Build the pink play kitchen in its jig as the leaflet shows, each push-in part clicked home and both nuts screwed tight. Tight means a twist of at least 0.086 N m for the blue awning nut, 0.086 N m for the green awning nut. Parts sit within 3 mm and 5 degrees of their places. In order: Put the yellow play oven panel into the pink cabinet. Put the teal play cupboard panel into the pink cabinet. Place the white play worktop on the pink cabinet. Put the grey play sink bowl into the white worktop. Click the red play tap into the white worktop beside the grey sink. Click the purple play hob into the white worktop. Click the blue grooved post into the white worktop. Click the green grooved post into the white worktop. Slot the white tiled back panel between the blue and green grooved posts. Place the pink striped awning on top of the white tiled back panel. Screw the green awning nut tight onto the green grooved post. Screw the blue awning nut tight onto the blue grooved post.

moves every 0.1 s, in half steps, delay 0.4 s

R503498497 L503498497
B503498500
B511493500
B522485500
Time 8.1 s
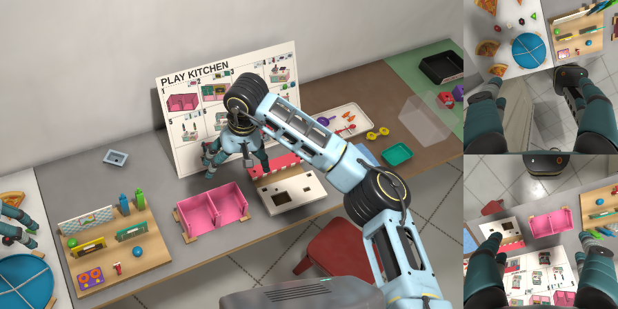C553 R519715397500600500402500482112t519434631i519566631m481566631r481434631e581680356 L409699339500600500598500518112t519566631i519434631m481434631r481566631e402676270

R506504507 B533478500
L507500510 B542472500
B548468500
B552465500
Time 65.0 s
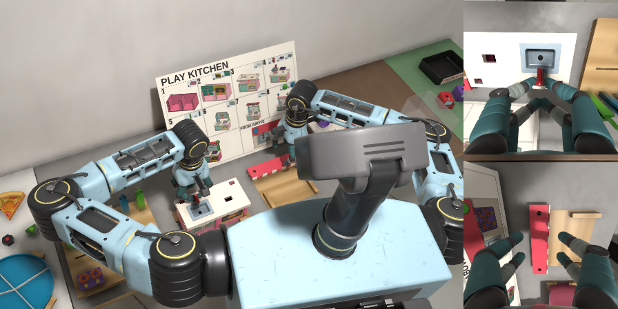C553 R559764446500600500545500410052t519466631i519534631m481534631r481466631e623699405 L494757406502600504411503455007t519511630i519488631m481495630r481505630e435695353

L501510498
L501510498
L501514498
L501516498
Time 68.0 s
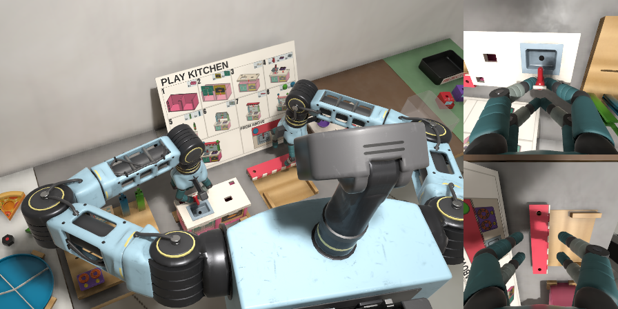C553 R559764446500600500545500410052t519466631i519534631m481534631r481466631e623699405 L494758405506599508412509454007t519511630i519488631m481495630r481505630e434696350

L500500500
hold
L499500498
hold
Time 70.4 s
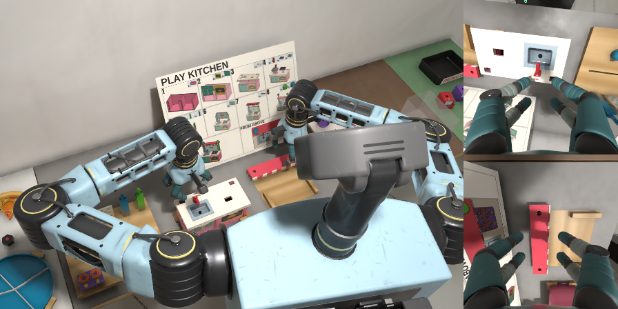C553 R560764446500600500545500410052t519466631i519534631m481534631r481466631e623699405 L491748403505599509418509444035t518526631i519475631m481475631r481525631e432693348

L404548411494428500500
L406552413494428500500
L406552413494428500500
L406552411494428500500
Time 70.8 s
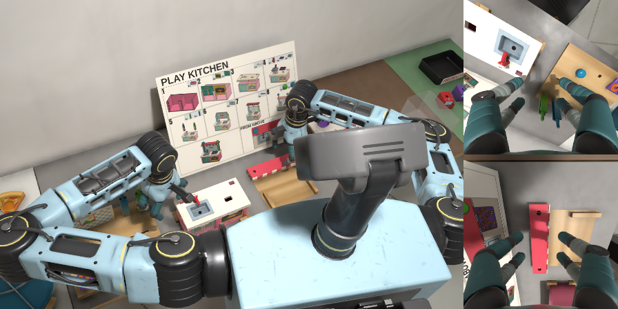C553 R559764446500600500545500410052t519466631i519534631m481534631r481466631e623699405 L476749389502600508446507416053t518535631i519465631m481466631r481534631e426687330

L406550411494428500500
L404546411496428499500e523456421
L407542415496432499500
L418532424498440499500
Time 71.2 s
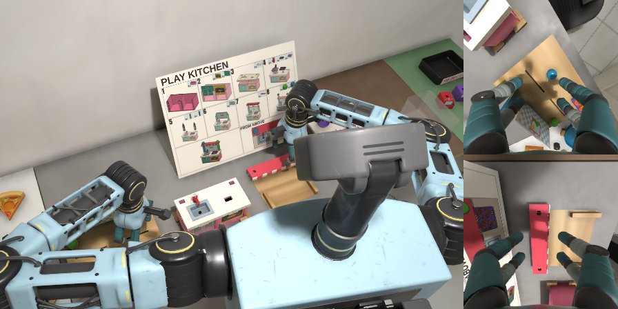C553 R559764446500600500545500410052t519466631i519534631m481534631r481466631e623699405 L460757375500600505484504401054t518535631i519465631m481465631r481535631e425680310

L434520436498450499500
L454510455498466499500
L471504471498478501500
L487500485
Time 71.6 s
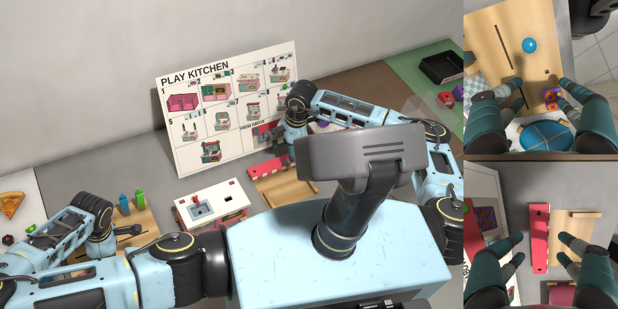C553 R559764446500600500545500410052t519466631i519534631m481534631r481466631e623699405 L444766361500600502525502403054t518535631i519465631m481465631r481535631e428672297

hold
hold
hold
hold
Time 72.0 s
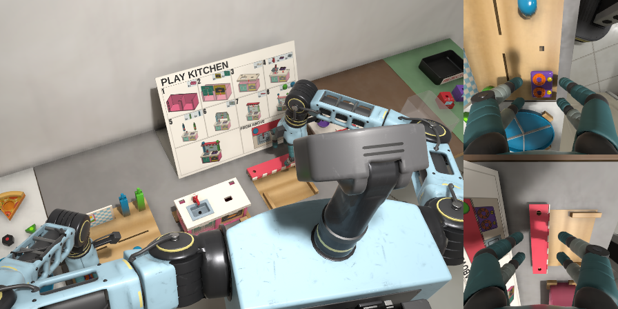C553 R559764446500600500545500410052t519466631i519534631m481534631r481466631e623699405 L436768353500600501544500410054t518535631i519465631m481465631r481535631e431668291

hold
hold
L504498499
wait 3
L502512499
L502524499
L502532499
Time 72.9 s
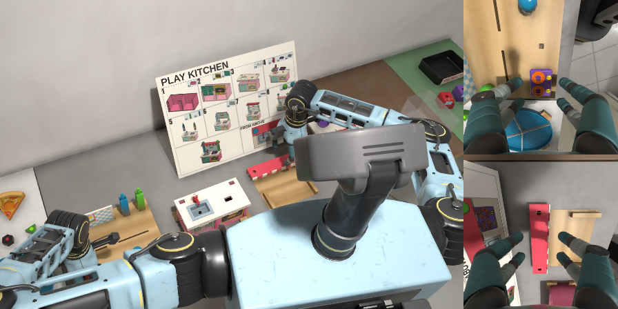C553 R559764446500600500545500410052t519466631i519534631m481534631r481466631e623699405 L436768353500600500544500410054t518535631i519465631m481465631r481535631e431667291

L504532499
L501526498
L503518497500500500500
hold
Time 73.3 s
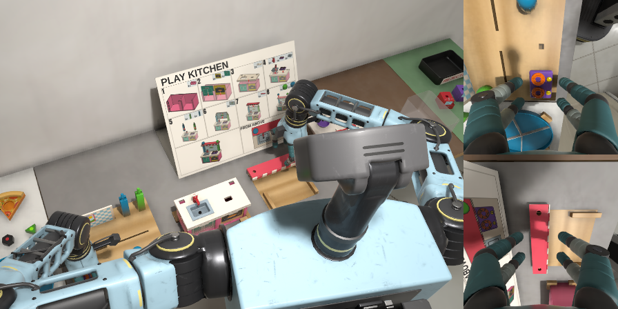C553 R559764446500600500545500410052t519466631i519534631m481534631r481466631e623699405 L436770353500600500544500410054t518535631i519465631m481465631r481535631e431668292

hold
L502500499
Lt500495500i500505500m500505500r500495500
hold
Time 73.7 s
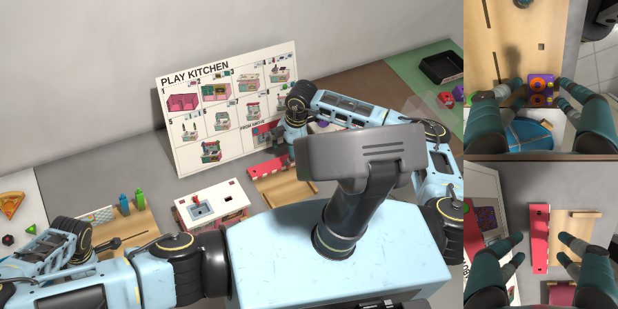C553 R559764446500600500545500410052t519466631i519534631m481534631r481466631e623699405 L436774353500600500544500410054t518535631i519465631m481465631r481535631e430670294

Lt500495500i500505500m500505500r500495500
Lt500495500i500505500m500505500r500495500
Lt500495500i500505500m500505500r500495500
Lt500499500i500505500m500505500r500495500
Lt500501500i500501500m500501500r500499500
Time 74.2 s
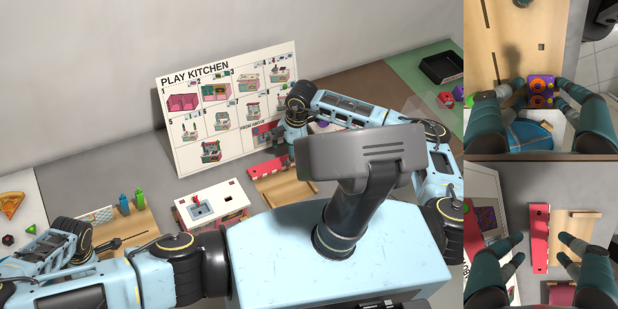C553 R559764446500600500545500410052t519466631i519534631m481534631r481466631e623699405 L436775353500600500544500410046t518531631i519469631m481469631r481531631e429670295

Lt500496499i500505499m500506499r500495499
L501496498t500491498i500511497m500511497r500489497
L501486498t500488497i500516496m500516496r500484496
L502472499
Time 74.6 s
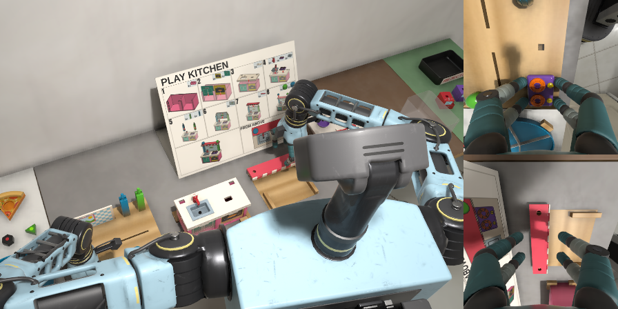C553 R559764446500600500545500410052t519466631i519534631m481534631r481466631e623699405 L436775353500600500544500410040t518528631i519472631m481472631r481528631e429670295

L505450503t500491498
L513430509
L528410525
L548402544e502506493
L569408565
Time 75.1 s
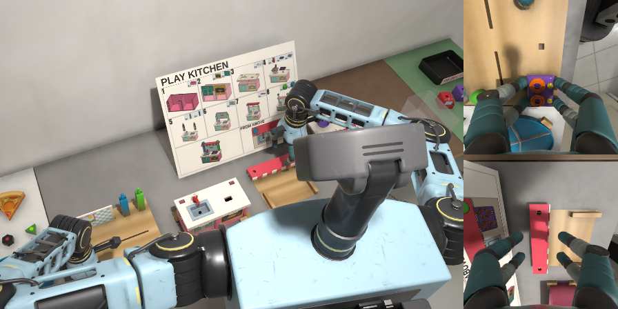C553 R559764446500600500545500410052t519466631i519534631m481534631r481466631e623699405 L436772353500600500544500410037t518526631i519473631m481473631r481526631e430669294

L585424579
L596442589
L603454591
L610466591
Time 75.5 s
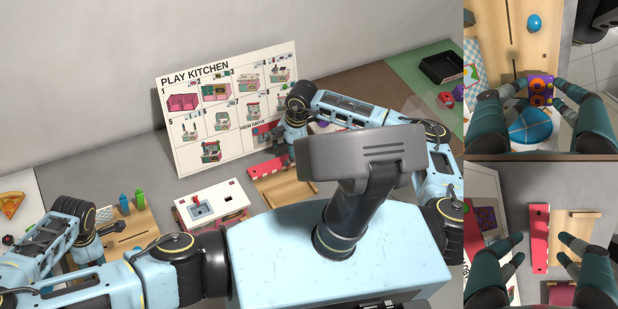C553 R559764446500600500545500410052t519466631i519534631m481534631r481466631e623699405 L441758358500600500544500410037t518526631i519473631m481473631r481526631e432667290

L615474588
L621482582
L624488577
L627494572e529560652
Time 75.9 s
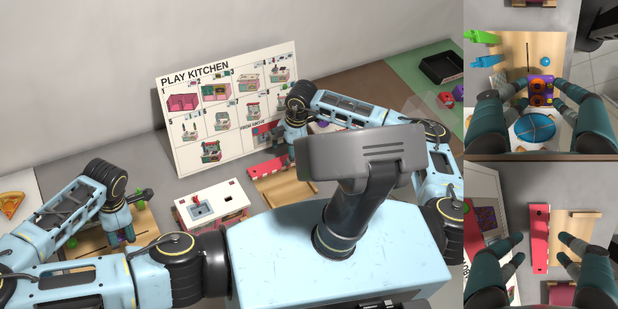C553 R559764446500600500545500410052t519466631i519534631m481534631r481466631e623699405 L456748372500600500544500410037t518526631i519473631m481473631r481526631e427674301

L630500567502498499500e543550648
L632506560
L634512555
L635518550
